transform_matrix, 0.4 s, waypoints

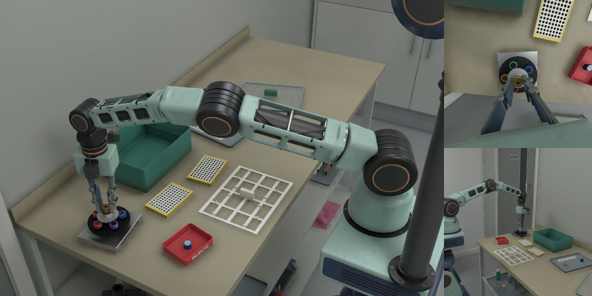R 693 180 97, 1 0 -100, -93 -38 -1, 24. Base. Camera -130 913 1035, 43 -69 -59, -86 -51 -3
matrix: 0.379 -0.925 0.006 0.693 -0.925 -0.379 0.000 0.180 0.002 -0.006 -1.000 0.097; gripper: 0.024
base: 0.000 0.000 0.000

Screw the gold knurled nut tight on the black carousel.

matrix: -0.528 -0.850 0.004 0.693 -0.850 0.528 -0.005 0.180 0.002 -0.006 -1.000 0.097; gripper: 0.019
